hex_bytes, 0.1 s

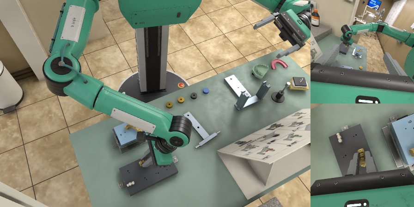R -33 845 295, -49 86 -13, -24 0 97, 15. L 360 568 593, -87 7 -48, -48 -20 85, 110. Base. Camera 899, 0 85 53, 100 0 0

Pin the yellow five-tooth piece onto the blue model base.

82D80F7BD83D7FE7A1FFF800800800800800800000800800800
